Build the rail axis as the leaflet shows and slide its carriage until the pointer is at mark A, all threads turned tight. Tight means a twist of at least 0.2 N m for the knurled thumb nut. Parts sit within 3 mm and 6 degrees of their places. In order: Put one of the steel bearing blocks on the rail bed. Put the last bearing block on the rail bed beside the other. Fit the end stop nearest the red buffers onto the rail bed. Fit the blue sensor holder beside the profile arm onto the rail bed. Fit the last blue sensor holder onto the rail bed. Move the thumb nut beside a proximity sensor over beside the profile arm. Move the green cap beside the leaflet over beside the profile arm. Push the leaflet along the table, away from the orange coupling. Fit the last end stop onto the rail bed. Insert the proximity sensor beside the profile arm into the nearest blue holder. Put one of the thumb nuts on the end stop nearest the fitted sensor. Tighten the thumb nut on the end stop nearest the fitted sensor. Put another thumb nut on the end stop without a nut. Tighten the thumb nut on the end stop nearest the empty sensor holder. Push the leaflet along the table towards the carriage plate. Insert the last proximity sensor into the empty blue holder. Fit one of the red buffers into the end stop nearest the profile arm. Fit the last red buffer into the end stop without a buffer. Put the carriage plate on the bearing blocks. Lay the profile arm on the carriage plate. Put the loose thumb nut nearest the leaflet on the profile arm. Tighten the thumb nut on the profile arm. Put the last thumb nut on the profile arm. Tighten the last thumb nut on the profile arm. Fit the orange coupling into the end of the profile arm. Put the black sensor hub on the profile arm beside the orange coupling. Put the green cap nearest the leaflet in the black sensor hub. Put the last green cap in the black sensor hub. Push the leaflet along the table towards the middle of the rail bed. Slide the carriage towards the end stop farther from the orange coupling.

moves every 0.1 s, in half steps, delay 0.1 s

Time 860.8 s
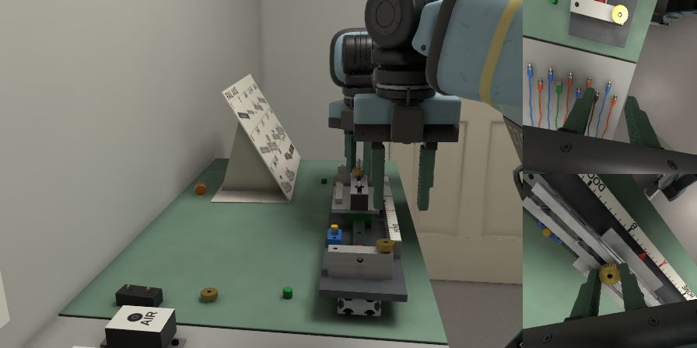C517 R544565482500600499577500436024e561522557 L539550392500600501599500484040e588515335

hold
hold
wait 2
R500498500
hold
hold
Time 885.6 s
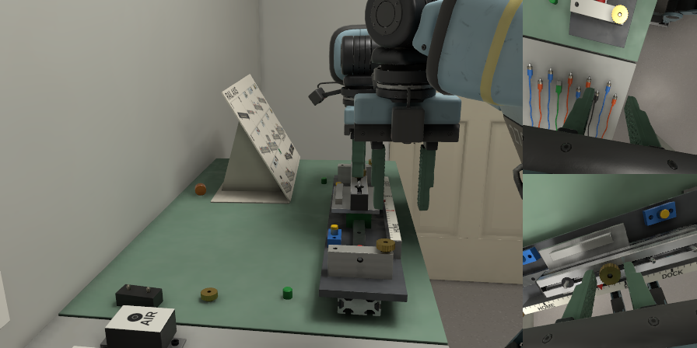C517 R544565482500600500515500599036e562517557 L539550392500600501599500484040e588515335

R500500500500394500500
R500500500500394500500
R500500500500394500500
R500500500500394500500
R500500500500394500500
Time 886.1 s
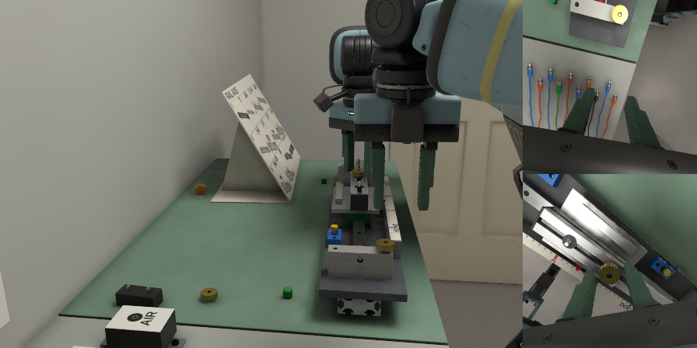C517 R544565482500600500425500567036e562518557 L539550392500600501599500484040e588515335

R500500500500394500500
R500500500500394500500
R500500500500394500500
R500502500500394500500
R500502500500394500500
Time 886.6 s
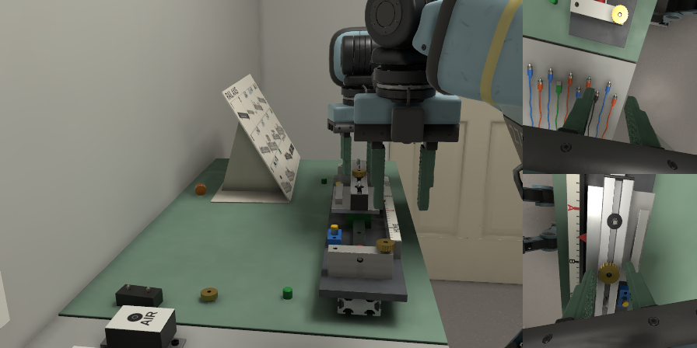C517 R544565482500600500403500474036e562520557 L539550392500600501599500484040e588515335

R500500500500394500500
R500498500500394500500
R500500500500394500500e500496500
R500500500500394500500
R500500500500400500500
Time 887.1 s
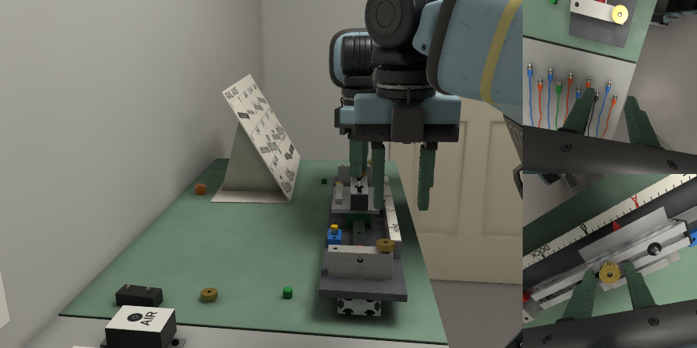C517 R544565482500600500469500405036e561521557 L539550392500600501599500484040e588515335

R500500500500438500500
R500500500500484500464
R500500500500540500500
R500500500500584500500
R500500500500604500500
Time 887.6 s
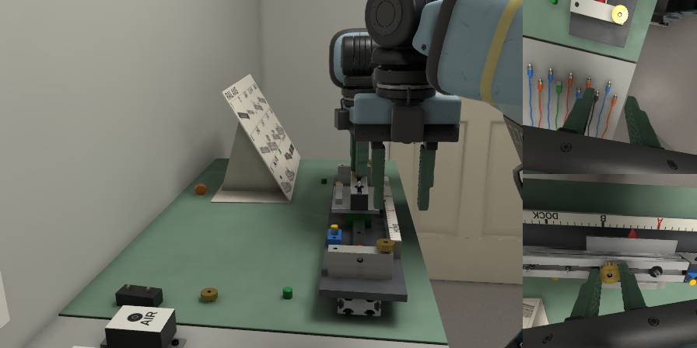C517 R544565482500600500503500400023e561521557 L539550392500600501599500484040e588515335

R500500500500606500500
R500500500500606500500
R500500500500606500500
R499500498500606500500
R499500498500606500500e500492500
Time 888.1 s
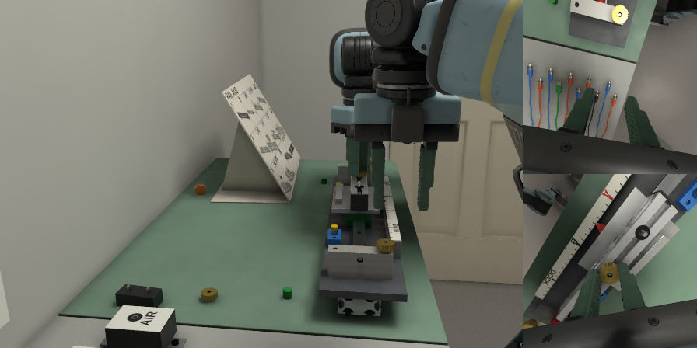C517 R544565482500600500419500441023e561521557 L539550392500600501599500484040e588515335

R499500498500606500500
R498500499500606500500
R498500499500606500500
R498500499500606500500
R498500499501608502500
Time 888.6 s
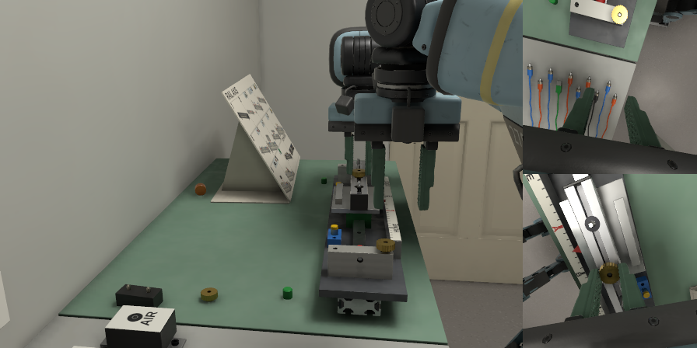C517 R544565482501600500406501535023e561519557 L540550392500600501599500484040e588515335

R498500499501608502500e502486501
R498500499501606502500
R498500501500606500500
R498500501500606500500
R498500501501606502500
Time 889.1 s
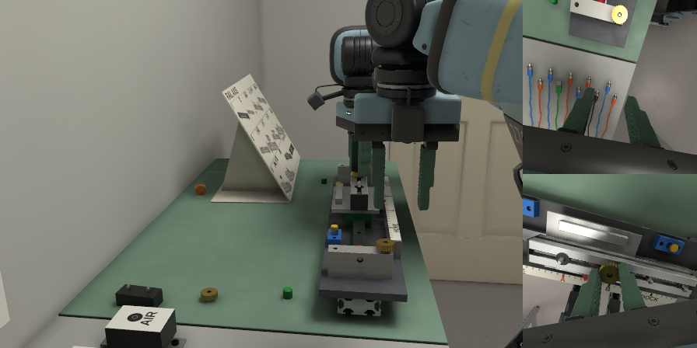C517 R544565482500600500478500598023e562517557 L540550392500600501599500484040e588514335

R498500501501608502500
R498500501500604500500
R500500500500464500500
hold
hold
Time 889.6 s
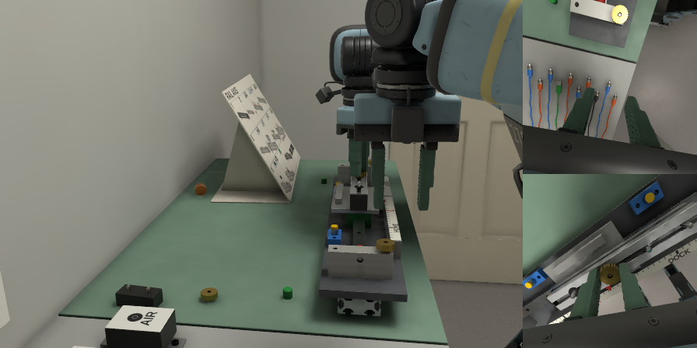C517 R544565482500600500542500591024e562516557 L539550392500600501599500484040e588514335

hold
hold
R502500499499506498500
R502500499500514500500
R500500500500520500500
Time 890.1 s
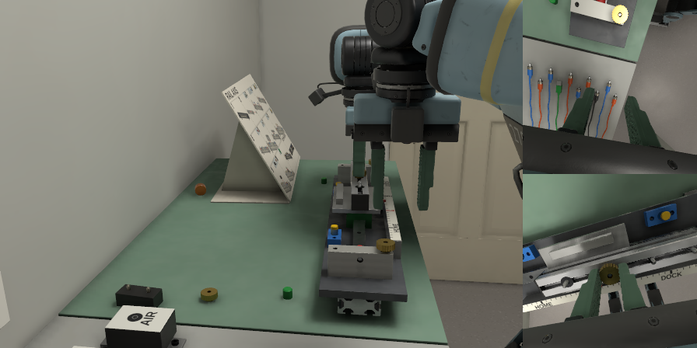C517 R544565482500600500522500598023e562517557 L539550392500600501599500484040e588514335

R500500500500520500500
R500500500500514500500
R500500500500494500500
hold
hold
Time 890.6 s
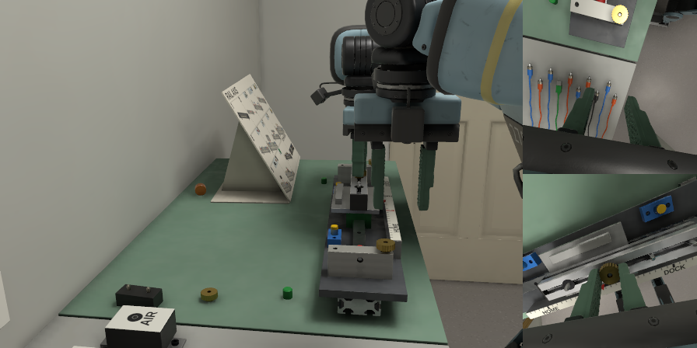C517 R544565482500600500530500595023e562517557 L539550392500600501599500484040e588514335

hold
hold
R500500500500500500513
hold
hold
hold
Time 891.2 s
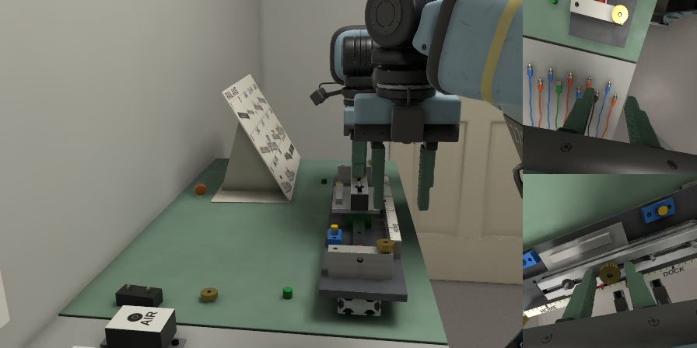C517 R544565482500600500529500596036e562517557 L539550392500600501599500484040e588514335

R508490498 L489506505500496500503
R522474496 L471516515500490500500
R534460502 L448528528500482500500
R539454518 L423542542500472500500
R536462546 L406550550500466500500
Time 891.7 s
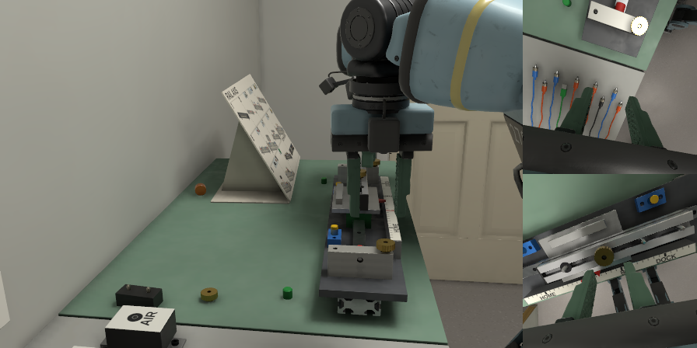C517 R550559482500600500528500596036e562514557 L531554396500600501600500494043e583513337

R530478581 L401554554501464502500e419494559
R523488606 L400556557501464502500e422494567
R524490618 L400554557499464502500
R525492620 L399554555499464502500
R523492620 L399556553501464502500
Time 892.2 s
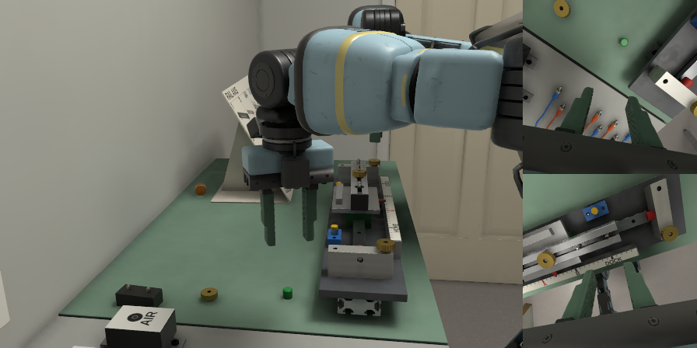C517 R557553507499600499529501596036e572512579 L504569410500600499596500527043e562512354

R523492620 L399556553501464502500
R523492620 L403554552501466502500
R523492620 L415546546501470502500
R522492619e606506571 L437534535501476502500
R524492618 L463520521499486502500
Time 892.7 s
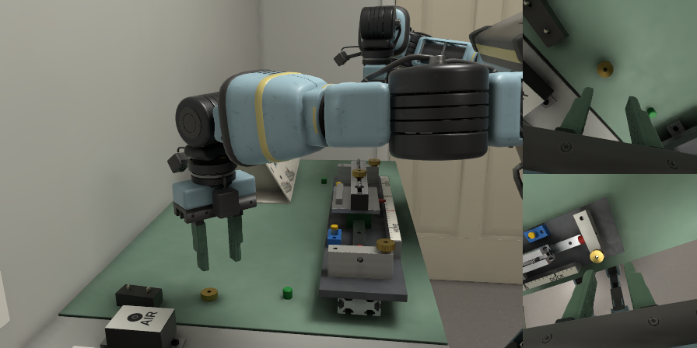C517 R563551540500600499529501596036e596516604 L480583422500600499584501554043e545519379

R524490618
R524490618
R522492617
R519494599
R513496571
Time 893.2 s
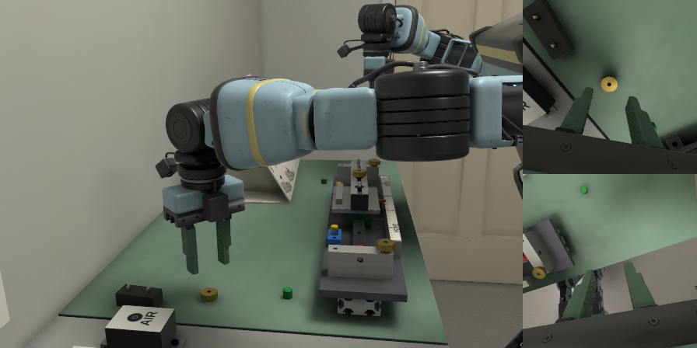C517 R569549571499600499529501596036e624519617 L477585424499600499582502558043e542521385

R507498544
R503498518
hold
hold
hold
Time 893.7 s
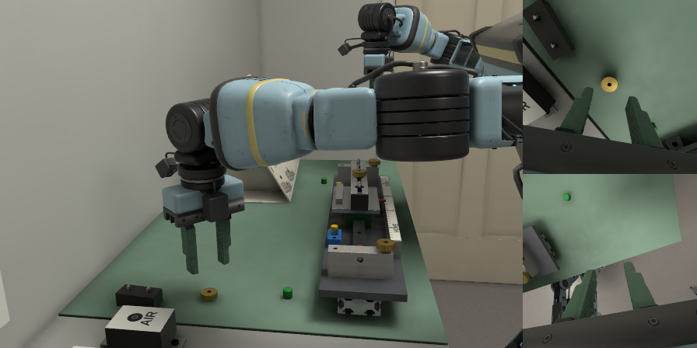C517 R570549579500600500529500596036e633520618 L477585424499600499582502557043e542521385

L498518501e499502504
L496538499502498499500
L498546499
L499546498
L500536500
